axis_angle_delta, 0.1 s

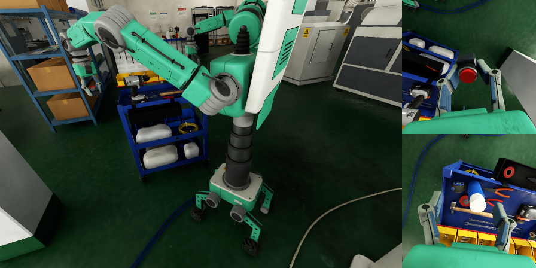R 521 -268 287, 0 0 -100, 57 82 0, 90. L 632 406 286, 0 0 -100, 4 100 0, 30. Base. Camera -254 781 555, 47 -68 -56, -84 -55 -3

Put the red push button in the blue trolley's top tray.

right position: 0.0 0.0 0.0; rotation: -1.00 -0.07 0.06 0.2
left position: -0.1 0.0 0.0; rotation: -0.60 -0.80 0.05 0.3; gripper: 2.1
base: 0.8 -5.7 -6.7
